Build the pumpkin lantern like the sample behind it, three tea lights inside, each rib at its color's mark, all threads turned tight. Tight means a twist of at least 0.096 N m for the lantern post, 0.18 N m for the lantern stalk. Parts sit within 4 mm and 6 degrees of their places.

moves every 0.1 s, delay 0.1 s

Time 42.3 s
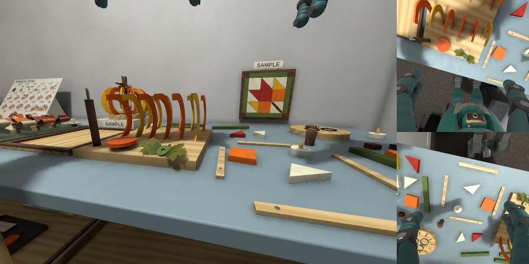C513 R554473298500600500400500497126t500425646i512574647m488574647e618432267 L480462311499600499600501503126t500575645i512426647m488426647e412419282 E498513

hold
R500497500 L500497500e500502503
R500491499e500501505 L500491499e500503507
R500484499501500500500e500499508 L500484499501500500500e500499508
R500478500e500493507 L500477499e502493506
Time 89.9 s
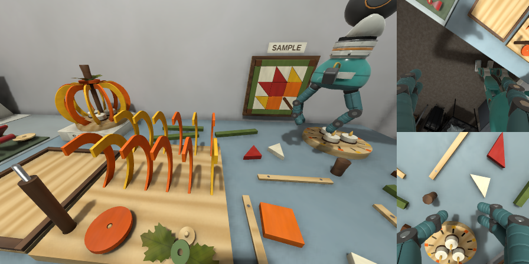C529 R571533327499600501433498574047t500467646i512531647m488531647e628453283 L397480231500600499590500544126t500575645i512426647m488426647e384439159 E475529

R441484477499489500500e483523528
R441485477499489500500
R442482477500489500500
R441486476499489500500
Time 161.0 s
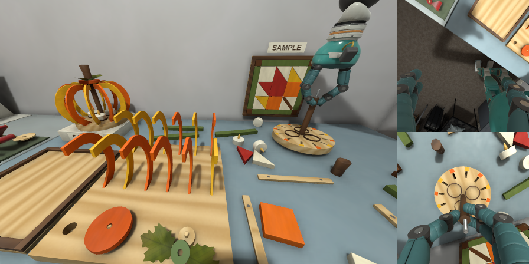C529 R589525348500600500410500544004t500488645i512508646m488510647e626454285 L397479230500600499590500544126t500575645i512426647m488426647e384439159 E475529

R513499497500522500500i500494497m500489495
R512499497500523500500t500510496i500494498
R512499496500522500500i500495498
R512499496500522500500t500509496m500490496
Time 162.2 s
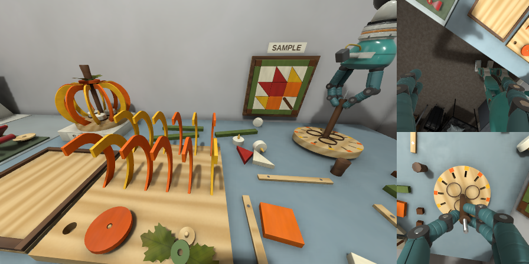C529 R605525344500600500490500600004t500488645i512508646m488510647e629445277 L397480231500600499590500544126t500575645i512426647m488426647e384439159 E475529

R514500496501518500500t500511495
R516501496500513500500i500493497m500488495
R512504496500507500500m500489495
R507506498t500510496i500494498
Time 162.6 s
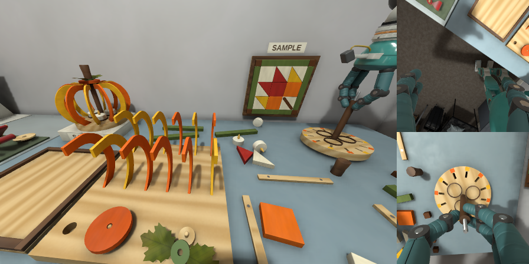C529 R611526343500600501511499599004t500488645i512508646m488510646e630443275 L397480231500600499590500544126t500575645i512426647m488426647e384439159 E475529

R503504499
R500502500
Ri500495498m500490496
Rt500509496
Ri500496498
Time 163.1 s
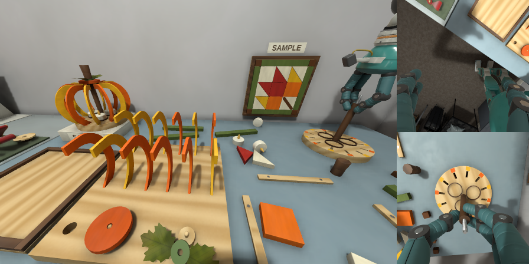C529 R612527343500600501511499599006t500487645i512509646m488511647e630443275 L397480231500600499590500544126t500575645i512426647m488426647e384439159 E475529

Rm500491496
Rt500507497i500497499m500492497
Rt500502499i500499500m500497499
Rt500499500i500501500m500501500
Rt500498500i500502500m500502500
Rt500497500i500503500m500503500
Rt500496500i500504500m500504500
Rt500489500i500515500m500512499
Rt500481500i500524500m500523499
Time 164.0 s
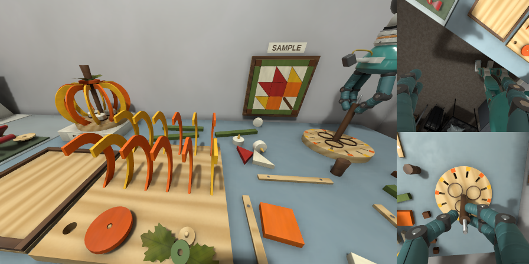C529 R612527342500600501511499599016t500482645i512514646m488516647e630443275 L397480231500600499590500544126t500575645i512426647m488426647e384439159 E475529

Rt500482500i500522500m500522499
Ri500514500m500514500
Rm500505500
Rt500498500
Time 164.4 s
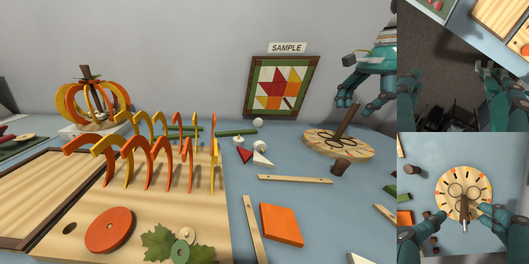C529 R612527342500600501511499599054t500464645i512535646m488536646e630443275 L397480231500600499590500544126t500575645i512426647m488426647e384439159 E475529

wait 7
R500498500
R500496500
hold
hold
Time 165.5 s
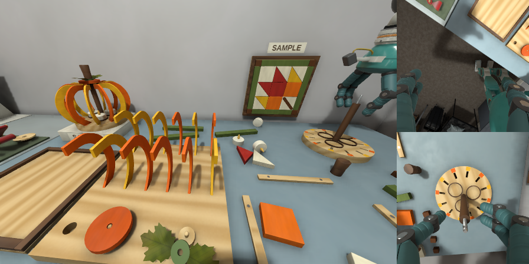C529 R612526342500600501511499599055t500464645i512535646m488536646e630443275 L397480230500600499590500544126t500575645i512426647m488426647e384439159 E475529

hold
R500490500
R500479500
R500473500
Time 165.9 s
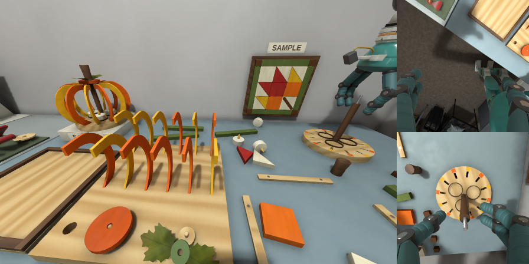C529 R612523343500600501511499599055t500464645i512535646m488536646e630441274 L397480231500600499590500544126t500575645i512426647m488426647e384439159 E475529

R500473500
R500478500499501500500
R500485500
R500492500500500500500
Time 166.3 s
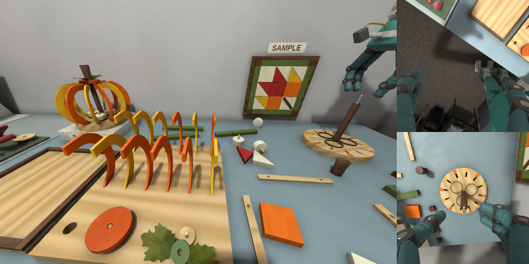C529 R611513340500600500513500599055t500464645i512535646m488536646e628439269 L394480232500600499591500542126t500575645i512426647m488426647e380439161 E475529

hold
hold
hold
R494493501500502500500
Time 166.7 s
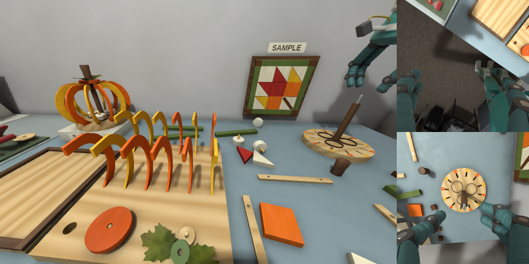C529 R611512342500600501511499599055t500464645i512535646m488536646e630438272 L397480230500600499590500544126t500575645i512426647m488426647e384439159 E475529

R485489502500506499500
R470500503500511498500
R455515503499517497500
R446523504498520497500
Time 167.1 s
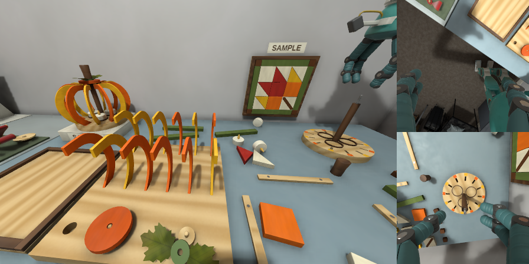C529 R602511340503600500525499597055t500464645i512535646m488536646e627444274 L394480232500600500591500542126t500575645i512426647m488426647e380439161 E475529

R443525504499521497500
R442526504499522497500e481538537
R442526504498522497500
R442527504498522497500
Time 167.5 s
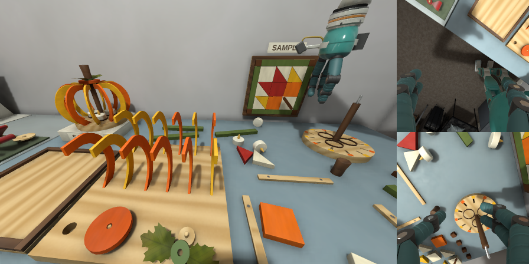C529 R578522344507600496553500585055t500464645i512535646m488536646e621461293 L397479230500600500590500544126t500575645i512426647m488426647e384439159 E475529

R442530504498522498500
R444529505498522498500
R444528504497521498500
R448528503498520498500
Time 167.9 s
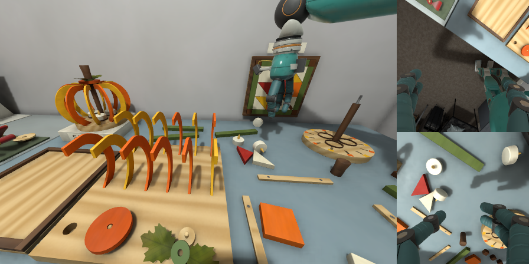C529 R551532346508599490578500563055t500464645i512535646m488536646e600474306 L393477232500600499590500543126t500575645i512426647m488426647e380436160 E475529

R454528503498518498500
R469527502499512499500
R484524501500506500500
R494515500
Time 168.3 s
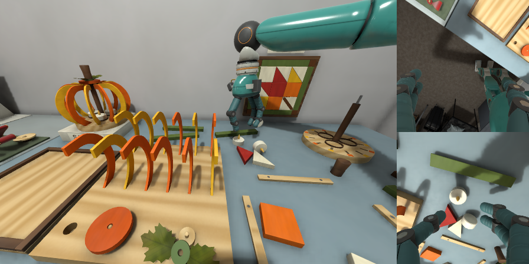C529 R534544347508599485590500544055t500464645i512535646m488536646e587483310 L393477232500600499590500543126t500575645i512426647m488426647e380436160 E475529

hold
hold
hold
R499509500
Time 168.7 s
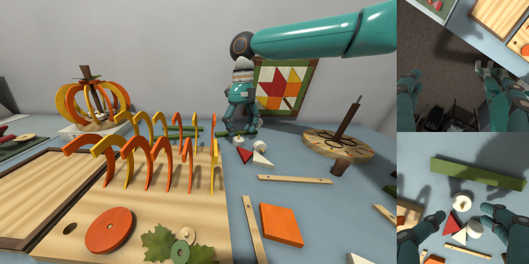C529 R533546347507599485590500543055t500464645i512535646m488536646e587483310 L393477232500600500590500543126t500575645i512426647m488426647e380436160 E475529

R498518501
R499520500
R500515500
R500508500
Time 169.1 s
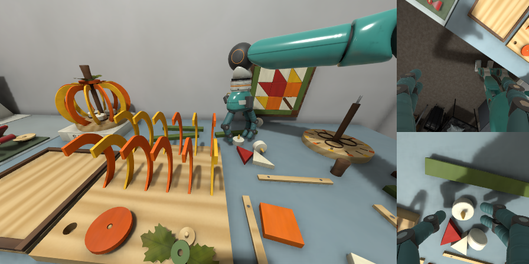C529 R532554347507599485590500543055t500464645i512535646m488536646e586487310 L393477232500600499590500543126t500575645i512426647m488426647e380436160 E475529

hold
hold
R500501500t500504500i500496500m500496500
R500502500t500505500m500495500
Ri500496500
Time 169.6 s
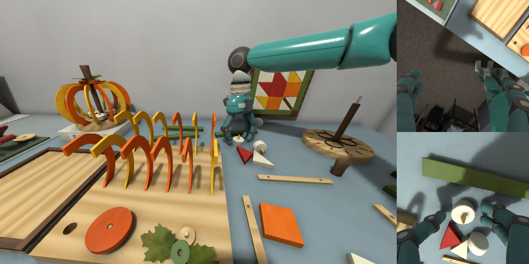C529 R532555347507599485590500543050t500466645i512533646m488534646e586488310 L393477232500600499590500543126t500575645i512426647m488426647e380436160 E475529

Rt500505500i500496500m500495500
Rt500505500i500496500m500496500
Rt500505500i500496500m500496500
Rt500505500i500496500m500496500
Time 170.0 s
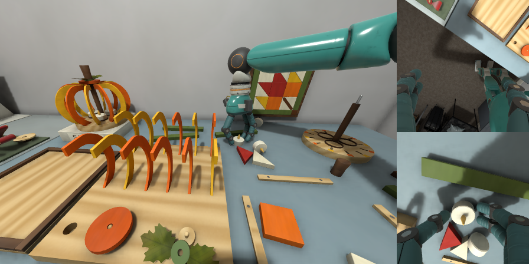C529 R532555347507599485590500543040t500472645i512529646m488529646e586488310 L393477232500600499590500543126t500575645i512426647m488426647e380436160 E475529

Rt500505500i500496500m500496500
Rt500505500i500496500m500496500
R500499500t500505500i500496500m500496500
R500496500t500499500i500501500m500496500
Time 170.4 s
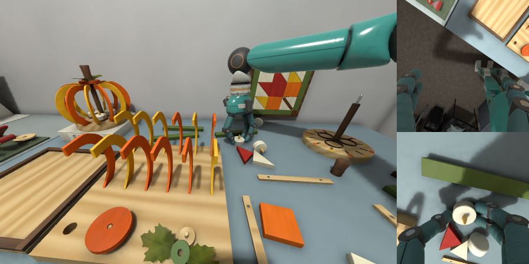C529 R532555347507599485590500543032t500476646i512526646m488525646e586488310 L393477232500600499590500543126t500575645i512426647m488426647e380436160 E475529

R500492500t500503499i500498500m500499500
R500486500t500507498i500495499m500496499e503490502
R500483500t500509497i500494499
R500489501m500495499
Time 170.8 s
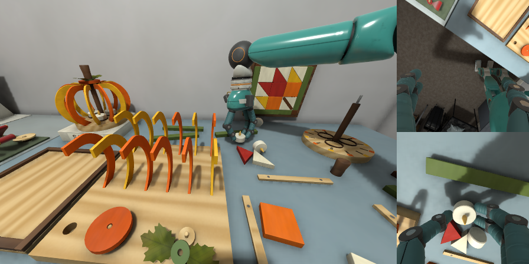C529 R532549347507599485590500543031t500477645i512526647m488525647e587484311 L393477232500600499590500543126t500575645i512426647m488426647e380436160 E475529

R500496500t500508498i500494499m500494499
hold
Ri500493498m500494498
R501498501
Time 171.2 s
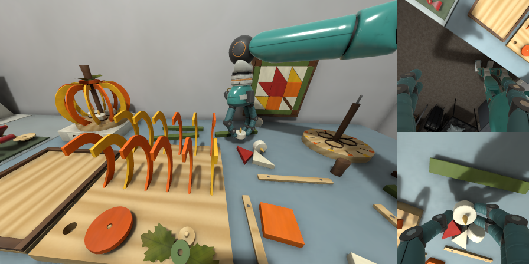C529 R535551347507599485590500544030t500478645i512526647m488524647e589486311 L397480231500600499590500544126t500575645i512426647m488426647e384439159 E475529

R506488501500501500500
R515478501500502500500
R533476503500503500500
R551481504500505500500
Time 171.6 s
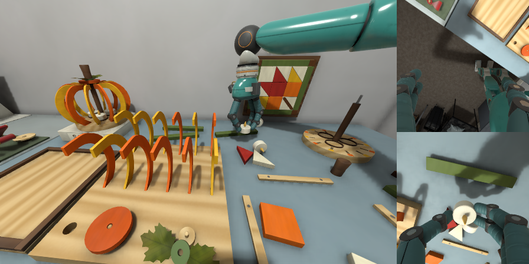C529 R542543348507599485591500541030t500477645i512525646m488524646e596482310 L397480230500600500590500544126t500575645i512426647m488426647e385439159 E475529

R561488505500506500500
R565494505501506499500
R566499505501506499500
R566501505500506499500e529482479
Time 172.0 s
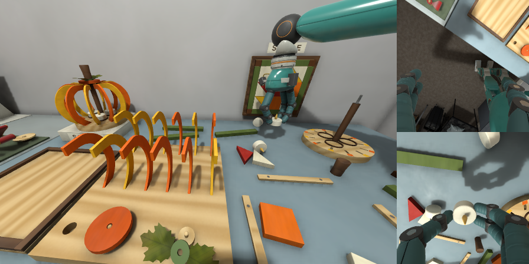C529 R570540350506599486594499533030t500477645i512525646m488524646e612475301 L397480231500600500590500544126t500575645i512426647m488426647e384439159 E475529

R565502505500506499500
R565501504501506498500
R563503504501506499500
R557508503500505499500
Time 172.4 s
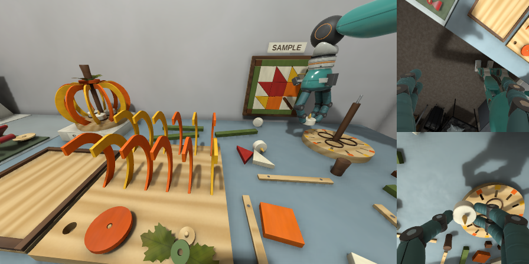C529 R597541353506599486597498524030t500477645i512525646m488524646e621468293 L397479230500600500590500544126t500575645i512426647m488426647e384439159 E475529

R540515498500504499500
R523518495
R510512496
hold
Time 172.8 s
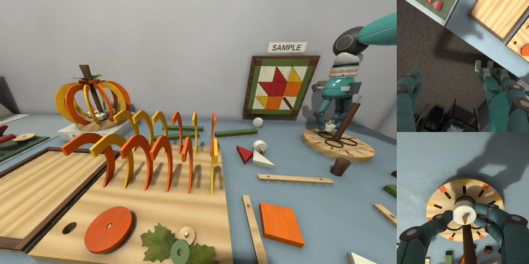C529 R610547352506599486598497521030t500477645i512525646m488524646e624469291 L397479230500600499590500544126t500575645i512426647m488426647e384439159 E475529

hold
hold
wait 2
R499500500
hold
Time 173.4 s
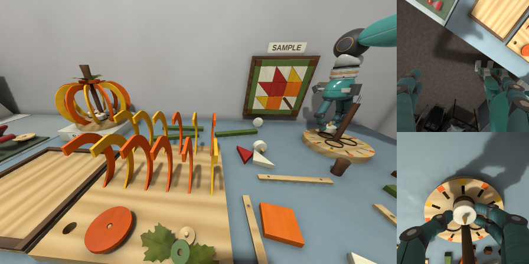C529 R609547352506599486598497521030t500477645i512525646m488524646e624469291 L397479230500600499590500544126t500575645i512426647m488426647e384439159 E475529

hold
hold
R501504499501500501500
R502507497
R502507498501500501500
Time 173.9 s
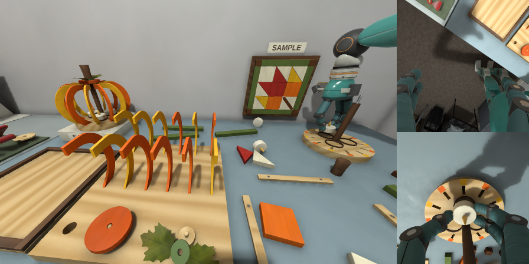C529 R610548351506599487598497521030t500477645i512525646m488524646e624469290 L397479231500600499590500544126t500575645i512426647m488426647e384439159 E475529

R501506499
R500506500
R500506500
R500505500
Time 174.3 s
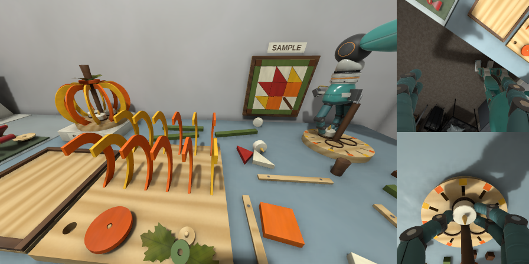C529 R610550351505599487598498521030t500477645i512525646m488524646e624470290 L397479231500600499590500544126t500575645i512426647m488426647e384439159 E475529

R500504500
hold
Rt500509497m500494498
Rt500510497i500492499m500493499
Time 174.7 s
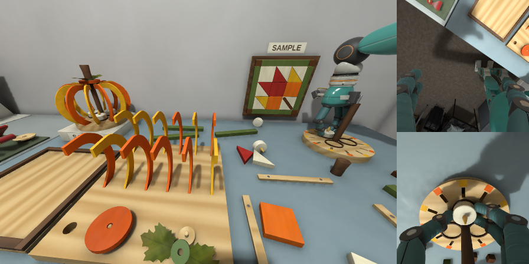C529 R609552349505599487598498519030t500478645i512526647m488524646e623471287 L394480232500600499591500542126t500575645i512426647m488426647e380439161 E475529

Rt500511496i500491498m500492498
Rt500508498i500493499m500494499
Rt500503499i500498499m500498499
Rt500499500i500501500m500501500
R500500500t500498500i500502500m500502500
Rt500496500i500503500m500503500
Rt500496500i500504500m500504500
Rt500488500i500510500m500510500
Ri500507500m500508500
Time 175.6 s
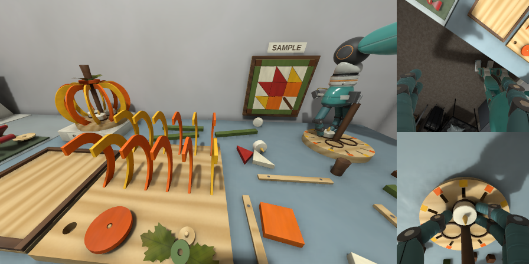C529 R610551351505599487598498521039t500473645i512530647m488528646e624471290 L397479231500600499590500544126t500575645i512426647m488426647e384439159 E475529

hold
Ri500501500
hold
hold
hold
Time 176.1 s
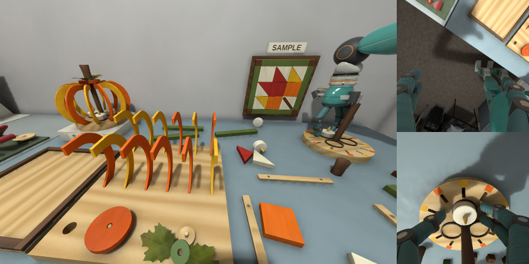C529 R610551351505599487598498521054t500464645i512535647m488535646e624471290 L397479231500600499590500544126t500575645i512426647m488426647e384439159 E475529

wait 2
R500498500
R500496500
R500491501
R500485502
R499479505
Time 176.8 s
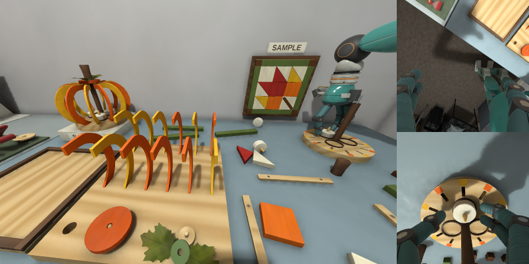C529 R610549351505599487598498521054t500464645i512535647m488535646e625469290 L397479231500600499590500544126t500575645i512426647m488426647e384439159 E475529

R498475508
R494475506
R487479502501501500500
R472488498502502500500
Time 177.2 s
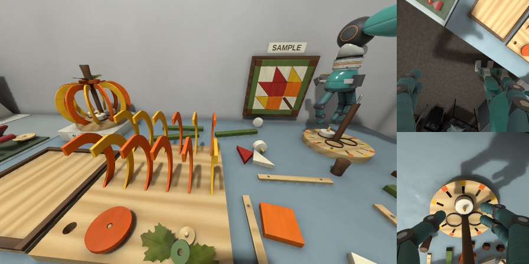C529 R608538353505599488598498520054t500464645i512535647m488535646e624466290 L397479231500600499590500544126t500575645i512426647m488426647e384439159 E475529

R457496494503502501500
R448501487505503502500e500495500
R445503482506504502500e501493498
R444504478506505502500
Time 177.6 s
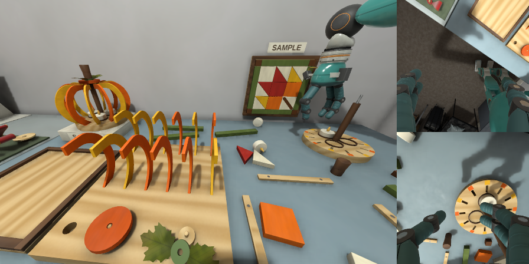C529 R589537349503600493599498516054t500464645i512535647m488535646e624464290 L397480231500600499590500544126t500575645i512426647m488426647e384439159 E475529

R444504478506505502500
R445507478506504502500
R446507479507504502500
R449508480506505502500
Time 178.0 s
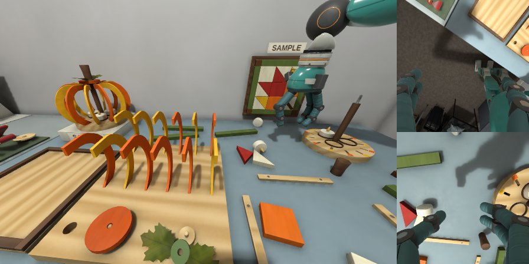C529 R565540338501600503600499508054t500464645i512535647m488535646e620468291 L394480232500600499591500542126t500575645i512426647m488426647e380439161 E475529

R455510483505504502500
R470514489503502501500
R485517496502501501500
R494513499
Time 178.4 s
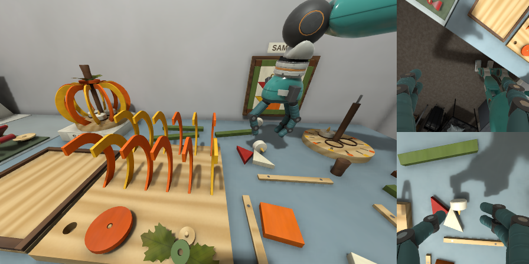C529 R548545333500600510600500503054t500464645i512535647m488535646e614476295 L394480232500600499591500542126t500575645i512426647m488426647e380439161 E475529

hold
hold
hold
hold
hold
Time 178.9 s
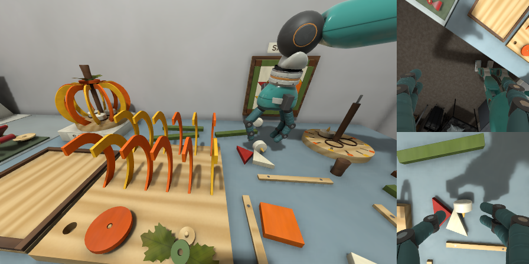C529 R547547332499599510600501503054t500464645i512535647m488535646e614477296 L394480232500600499591500542126t500575645i512426647m488426647e380439161 E475529

R501500500
hold
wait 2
R500508501500500499500
R499516502
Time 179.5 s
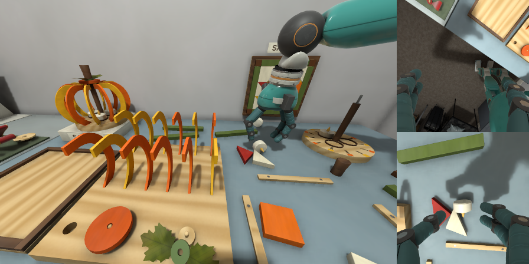C529 R548547334499599510600500505054t500464645i512535647m488535646e615477298 L397480230500600499590500544126t500575645i512426647m488426647e384439159 E475529

R499519502
R500516502
R500511500
R501506500
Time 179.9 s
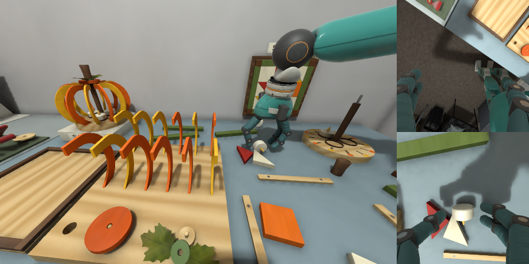C529 R548554335500599510600500505054t500464645i512535647m488535646e614481299 L397480231500600499590500544126t500575645i512426647m488426647e384439159 E475529

hold
R500501501
hold
hold
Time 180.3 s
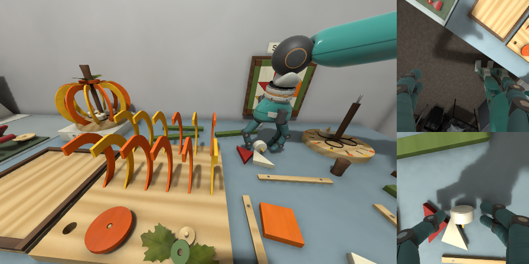C529 R548555335500599510600500505054t500464645i512535647m488535646e614481299 L397480231500600499590500544126t500575645i512426647m488426647e384439159 E475529

Rt500504500i500496500m500496500
Rt500505500i500495500m500495500
Ri500495500
Rt500505500i500495500m500495500
Rt500505500i500495500m500495500
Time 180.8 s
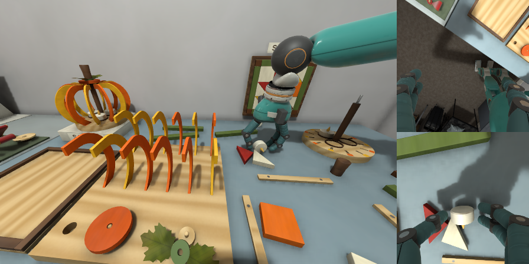C529 R548555335500599510600500505046t500468645i512531647m488531646e614481299 L397480231500600499590500544126t500575645i512426647m488426647e384439159 E475529

Rt500505500i500495500
Rt500505500i500495500m500496500
Rt500505500i500495500m500496500
Rt500505500i500495500m500496500
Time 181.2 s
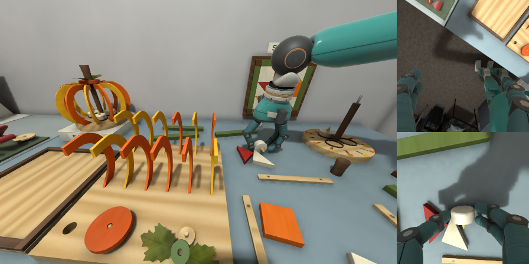C529 R548555335500599510600500505035t500474645i512526647m488526646e614481299 L397480231500600499590500544126t500575645i512426647m488426647e384439159 E475529

Rt500499500i500500499m500496500
Rt500503499i500498499m500499500
Rt500508498i500494499m500496499
Rt500511497i500492499m500495499
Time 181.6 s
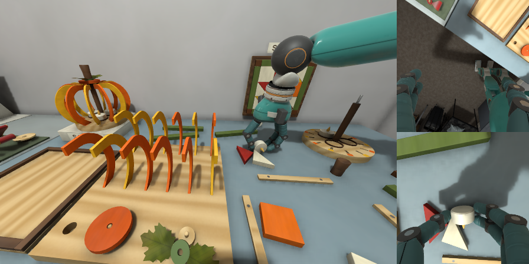C529 R548555335500599510600500505034t500474646i512525646m488524647e614481299 L397480231500600499590500544126t500575645i512426647m488426647e384439159 E475529

Rt500508498i500494499
Rt500508497i500493498
Rt500508498
Rm500494498
hold
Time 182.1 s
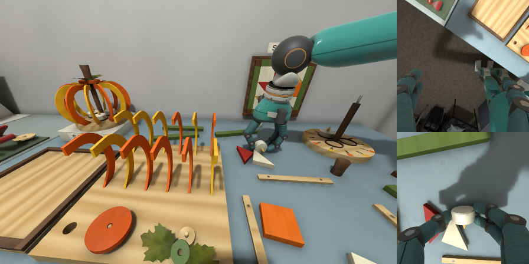C529 R548555335500599510600500505032t500475645i512524647m488524647e614481299 L397480231500600499590500544126t500575645i512426647m488426647e384439159 E475529

Rt500509497i500493498
hold
hold
Ri500492498
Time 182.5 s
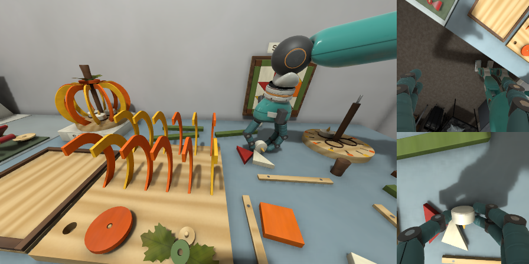C529 R548555335500599510600500505031t500476645i512524647m488524646e614481299 L397480231500600499590500544126t500575645i512426647m488426647e384439159 E475529

hold
R500498500t500510497
R500495500m500494498
R500493500m500493498
R500493500
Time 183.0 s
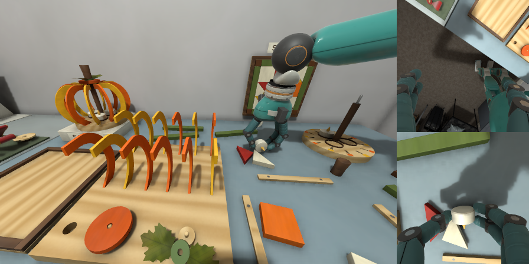C529 R548554335500599510600500505031t500476645i512524647m488524646e614481298 L397480230500600499590500544126t500575645i512426647m488426647e384439159 E475529

R500495500i500491498
hold
hold
Rt500511497
R501500500499501500500
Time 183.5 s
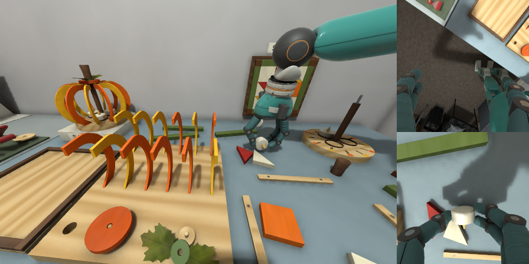C529 R548552335500599510600500505031t500476645i512524647m488524646e614480299 L397480231500600499590500544126t500575645i512426647m488426647e384439159 E475529

R505500503492507500500
R510499506483513500500
R514500507477518501500
R516500508473522503500
